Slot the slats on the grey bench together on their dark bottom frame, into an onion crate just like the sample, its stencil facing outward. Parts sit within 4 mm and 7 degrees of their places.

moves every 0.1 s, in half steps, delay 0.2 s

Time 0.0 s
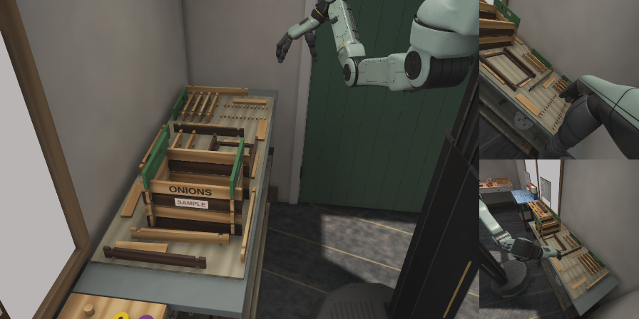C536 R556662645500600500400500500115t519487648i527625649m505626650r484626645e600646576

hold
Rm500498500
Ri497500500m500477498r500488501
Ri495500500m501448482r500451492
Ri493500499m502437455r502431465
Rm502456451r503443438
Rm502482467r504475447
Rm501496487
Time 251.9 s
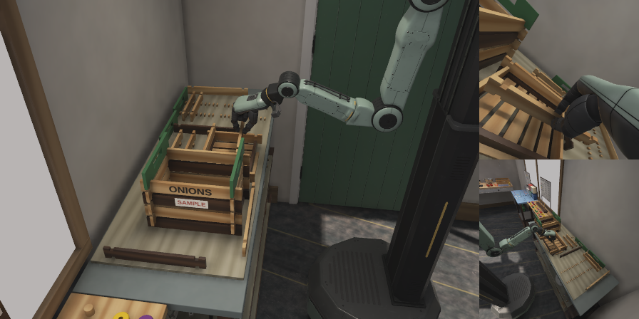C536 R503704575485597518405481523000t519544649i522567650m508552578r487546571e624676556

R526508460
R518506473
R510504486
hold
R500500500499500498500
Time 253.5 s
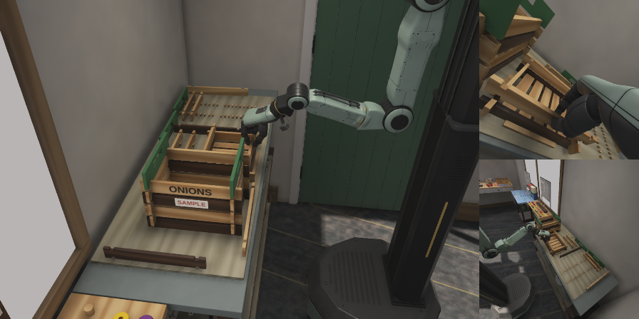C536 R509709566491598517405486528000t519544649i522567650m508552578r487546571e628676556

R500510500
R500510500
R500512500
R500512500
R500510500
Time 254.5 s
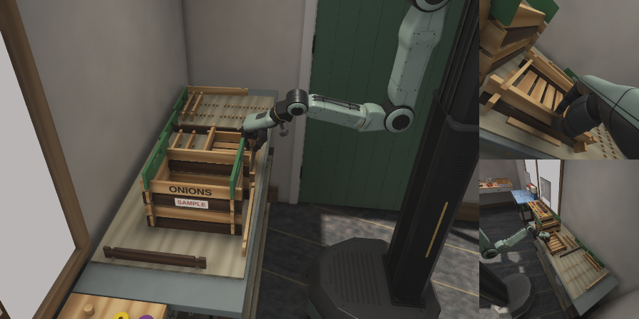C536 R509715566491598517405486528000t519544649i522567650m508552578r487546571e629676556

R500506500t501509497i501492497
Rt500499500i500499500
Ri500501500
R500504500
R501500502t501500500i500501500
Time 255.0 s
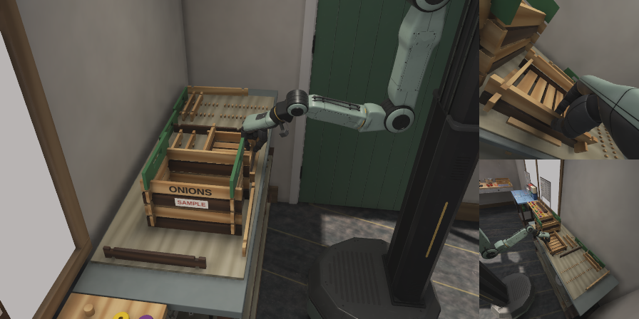C536 R509715565491598517405486528000t519542649i522568650m508552578r487546571e629676556

R501496502t501499500i500501500
Rt500496500i499504500
hold
Rm500500502r500500502
Ri500502500m500500506r500501505
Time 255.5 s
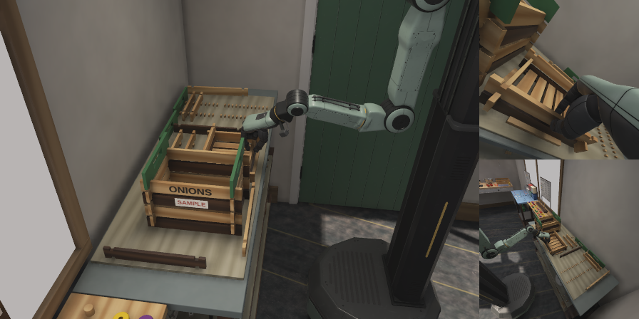C536 R509715566491598517405486528004t519539649i522572650m508552578r487546571e629676556

R500496500t501500500i500501500m500500504r500501505
R500482500m500500503r500502505
R497464499m500500503r500502504
R488458503
R476464507m500500503
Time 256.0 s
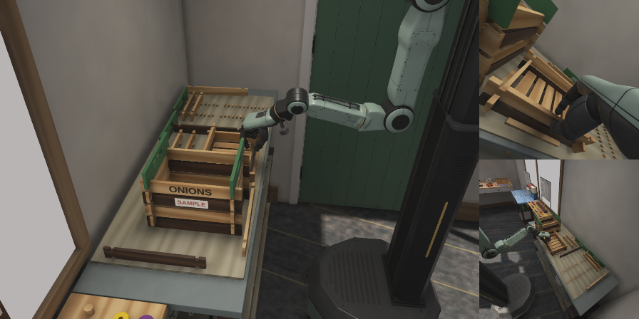C536 R509711566491598517405486528006t520538649i522574650m508552584r487548578e628676556

R452472516503500501500m500500503r500500501
R431482523506498498500
R409490531508498497500m499501503
R396496535508498497500
R391500536509496499500
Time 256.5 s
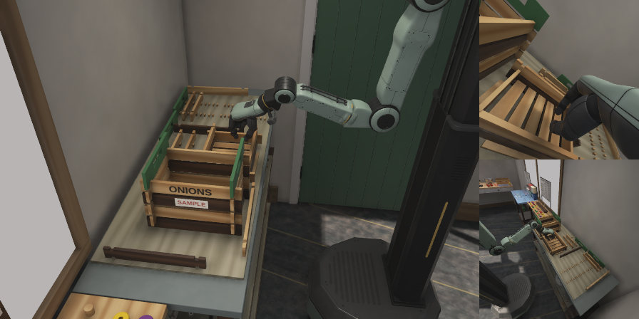C536 R494704571492598520405487527006t520538649i522574650m508552588r487548580e612674556

R390502537507496500500
R391506536507498500500
R394510534509498499500
R407518530507496500500
R419526527506496501500
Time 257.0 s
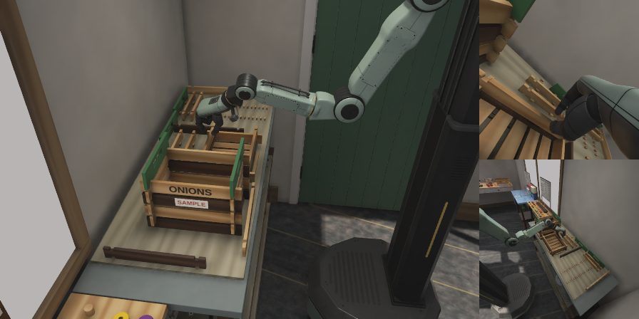C536 R464706581495596527404488524006t520538649i522574650m508553590r487548580e582664558

R434536521506498501500
R451544514506498501500
R470546509504498502500
R486540505
R497526502
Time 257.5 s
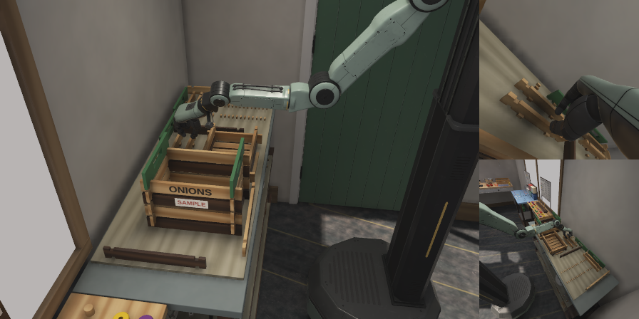C536 R447715586495595532403488521006t520538649i522574650m508553590r487548580e566653560

R502512499
hold
hold
R500502500
R500510500
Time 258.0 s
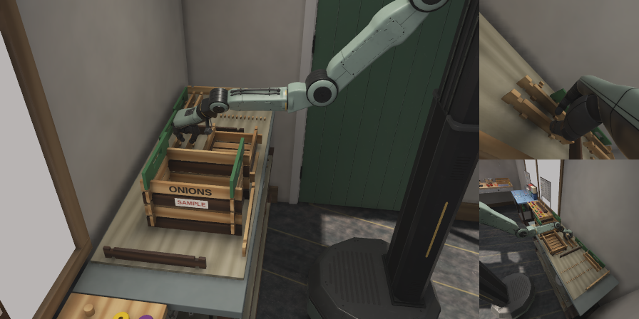C536 R447719586494595532403487521006t520538649i522574650m508553590r487548580e565653561

R500520500
R500526500
R500526500
R500520500
R500514500
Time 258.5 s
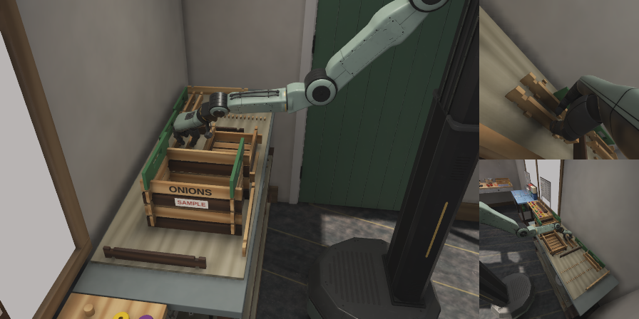C536 R447724586494595532403487521006t520538649i522574650m508553590r487548580e564652561

hold
R500502500
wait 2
Rt500502500i500499500
Rt500505500i500496500
Rt500505500
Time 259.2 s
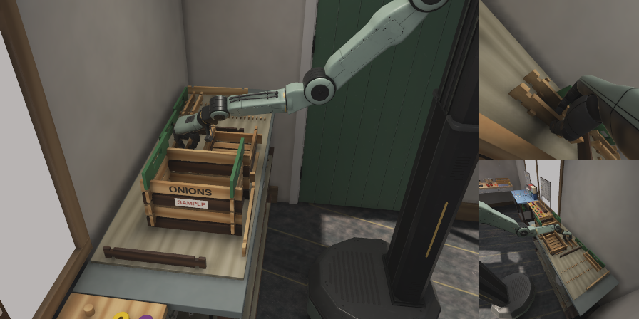C536 R447726587494595532403487521006t520538649i522573650m508553590r487548580e563651561

Rt500505500i500496500
Rt499505500i500496500
Rt500502499i500498499
Rt501508497i502492497m500500498r500500498
Rt501514495i502486495m501500496r500500496
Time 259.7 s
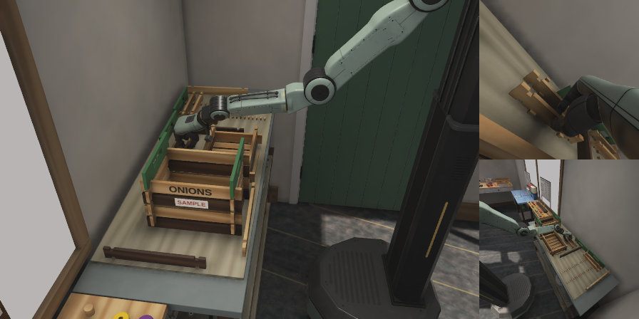C536 R447726586494595532403487521000t519543649i521570650m507553590r487548580e563651561

Rt501516494i502485494
Ri502485495m500500496r500500496
Rt502516495m500500496r500500497
Rm500500496r500500497
Rm500500496r500501497
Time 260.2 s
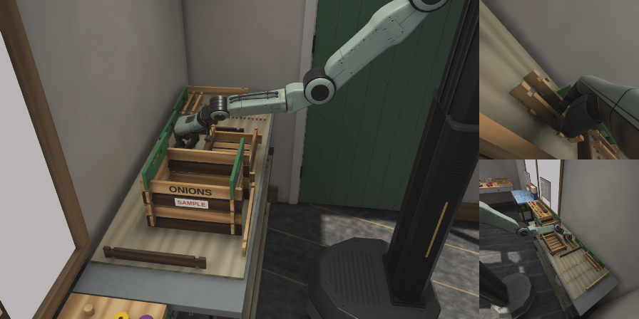C536 R447726587494595532403487521000t520545648i522568650m508553584r487548574e563651561

Rr500497499
Rr500497499
hold
Rr500499499
hold
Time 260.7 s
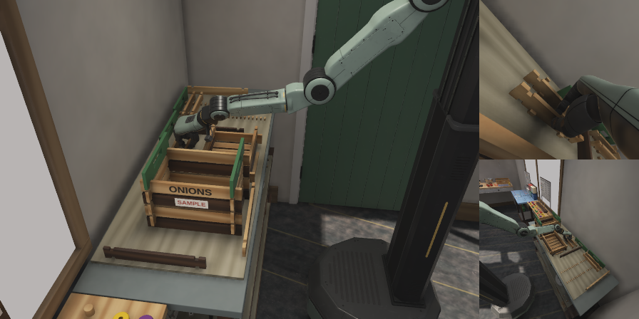C536 R447726586494595532403487521000t520545648i522568650m508553580r487545571e563651561

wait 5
R500480500
R500458500500498500500
R503444501500490500500
R507438503500480500500
R509440503500470500500
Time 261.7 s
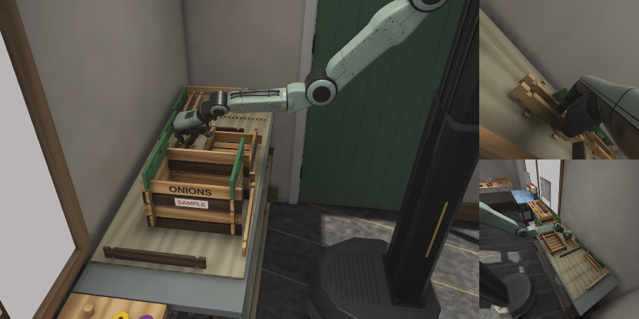C536 R447719586493595532402487517000t520545648i522568650m508553580r487545571e566654561

R512446504500462500500
R516450506500458500500
R522450507499456498500
R531452510499454498500
R541456513499450498500
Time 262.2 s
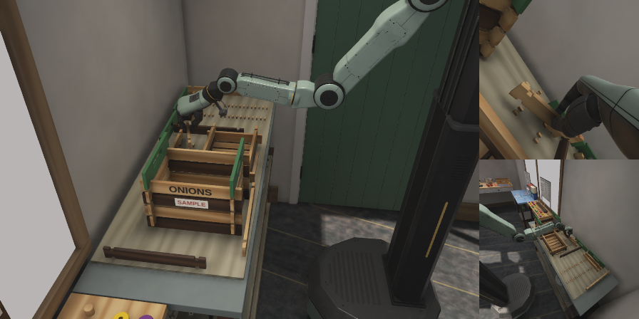C536 R450703587482594528402487483000t520545648i522568650m508553580r487545571e574659566

R550466517499448498500
R560478520499448498500
R562492520499450498500
R562502520497448499500
R562508520497448499500
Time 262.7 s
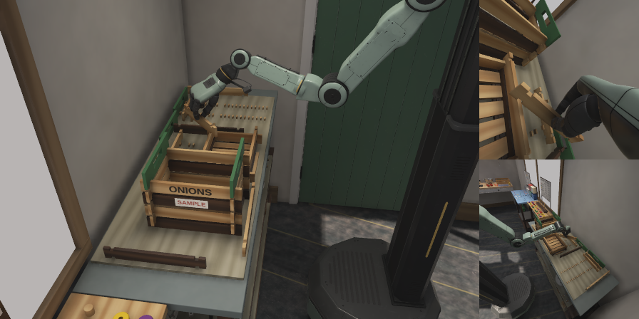C536 R464695591471594517422487439000t520545648i522568650m508553580r487545571e580661575

R564512522498448497500
R562512520499450496500
R560512520499452496500
R557510519499456498500
R551510518499462498500
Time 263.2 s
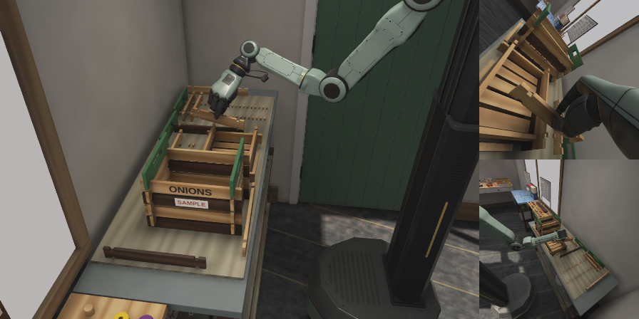C536 R481697596467594502459487410000t520545648i522568650m508553580r487545571e582660583

R545510513499472496500
R538508510499484496500
R527506508
R512502504499498498500
hold
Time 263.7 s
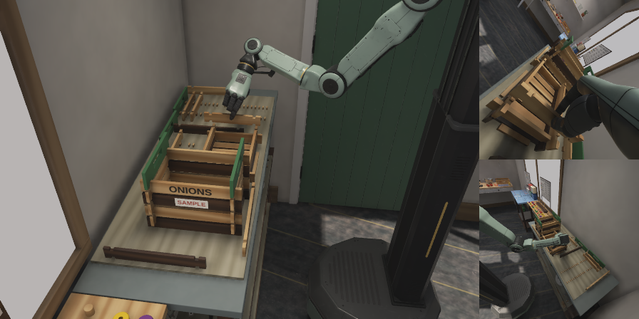C536 R492699599467594494479487403000t520545648i522568650m508553580r487545571e584660587

hold
hold
R500502500
R500506500499500498500
R501510502497500499500
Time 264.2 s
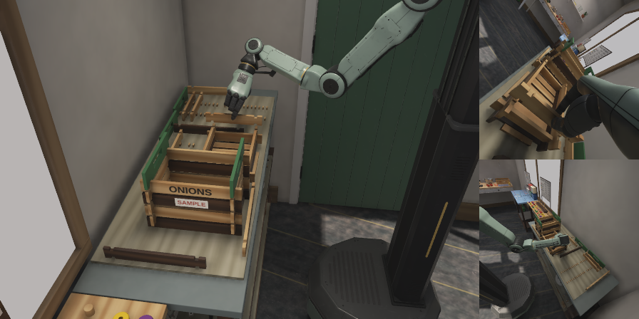C536 R493700599468595494480487403000t520545648i522568650m508553580r487545571e583659587

R501512502
R501512502497502502500
R501510502
R501510502
R500510500
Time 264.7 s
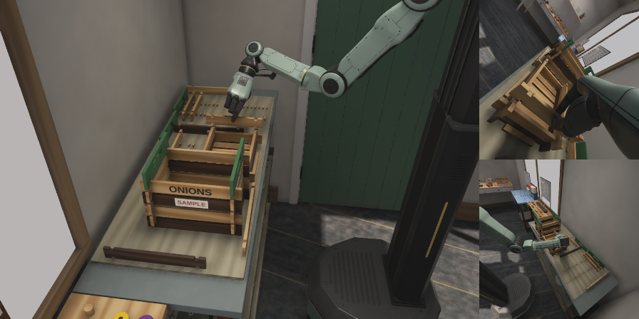C536 R493703600467594492479484404000t520545648i522568650m508553580r487545571e584660587

R500512500
R500512500
R500510500
R500510500
R502512499
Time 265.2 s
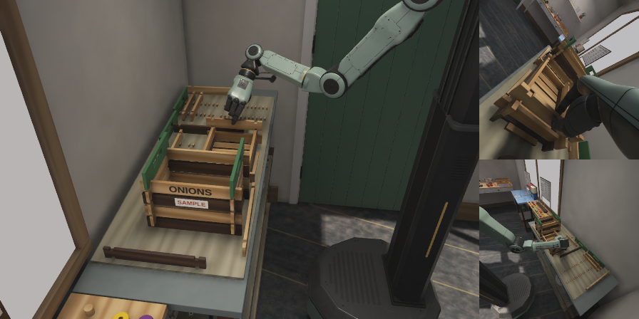C536 R493706600467594492479484404000t520545648i522568650m508553580r487545571e584660587

R502510499
R500510500
R500508500
R500504500
hold
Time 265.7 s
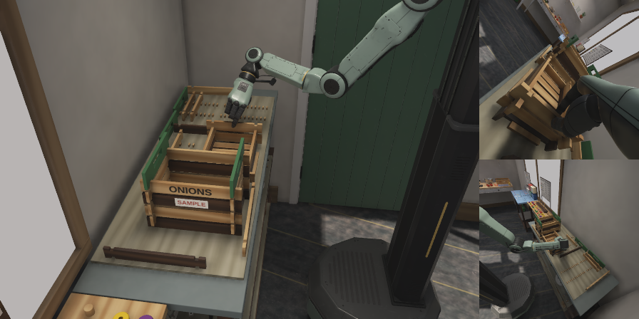C536 R493708600467594492479484404000t520545648i522568650m508553580r487545571e584660587

hold
R500504500t501510497i501491497
Rt500502500i500498500
Rt500499500i500501500
hold
R497500499t501499499i500500499
Ri500501500
R500496500t500496500i499504500
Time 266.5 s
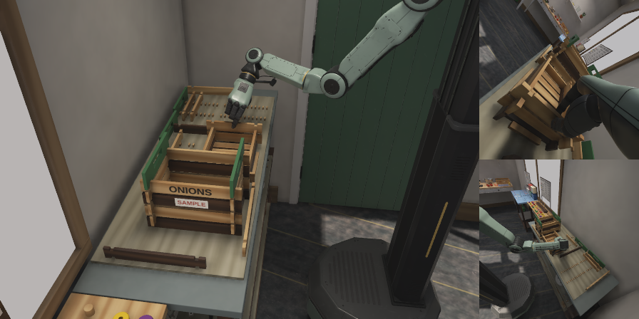C536 R493709600467594492479484404000t519543649i522570650m508553580r487545571e584660587

Rt500496500i499505500
Ri500503500m500500501r500500501
Ri500501500m500499504r500501505
R500498500m500499506
R500480500m500500506r500502505
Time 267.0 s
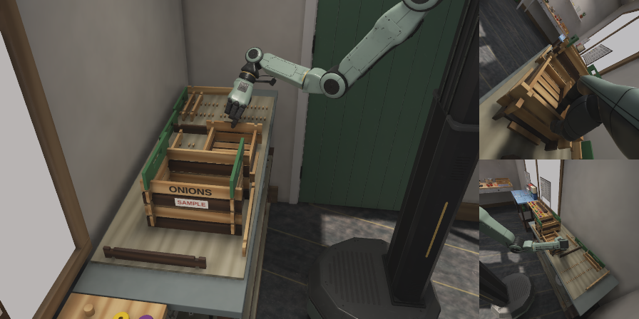C536 R493708600467594492479484404006t519539648i521574650m508553581r487545572e584660587

R501462502m500501505r500502504
R499462513499504498500m500500503
R498472528499508498500m500500502r500501502
R496486544497518499500
R495500557496532501500
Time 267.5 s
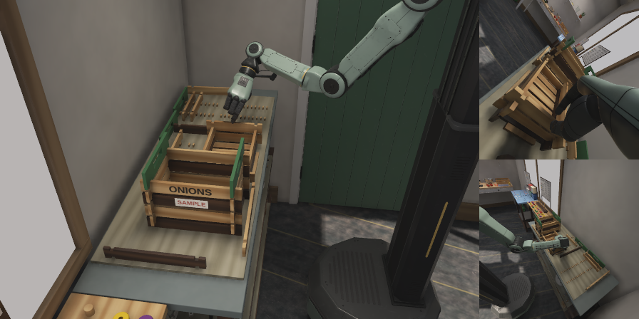C536 R493702602468594492477484404006t520539648i521574650m508552589r487548579e584659589

R495510567494544499500
R493514571493550500500
R494518572493552500500
R495524574496554501500
R493526575496556501500
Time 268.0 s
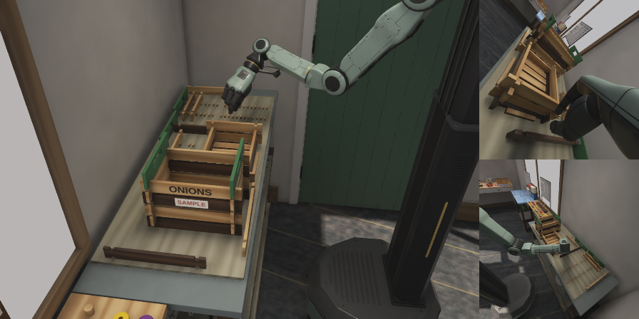C536 R491703619467594499444479420006t520539648i521574650m508552589r487548579e589660592

R493524575496556501500
R494524572496554501500
R494526572493554500500
R492524573494556499500
R490524574496556501500
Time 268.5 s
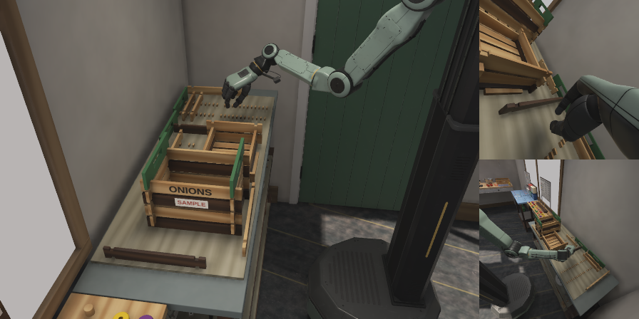C536 R489710640470595509412476459006t520539648i521574650m508552589r487548579e593662592

R491524572496554501500
R493522571497552499500
R494520565497544499500
R494518558498536501500
R494516548500524500500
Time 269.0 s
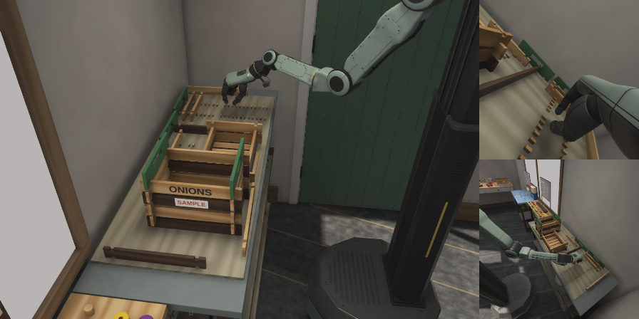C536 R487717662478596516404476512006t520539648i521574650m508552589r487548579e591660595

R496512537502512499500
R498506521
hold
hold
hold
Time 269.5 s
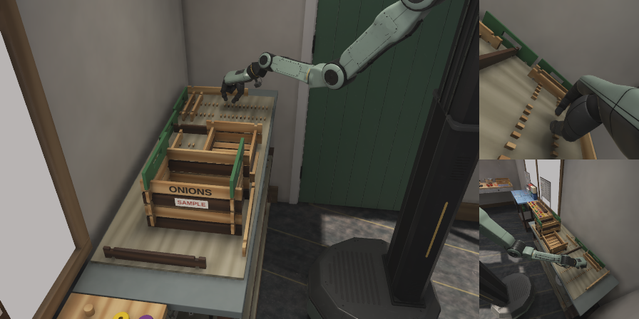C536 R486719671480596518406476523006t520539648i521574650m508552589r487548579e587657598

hold
hold
B507500500
B520500500
B533500500
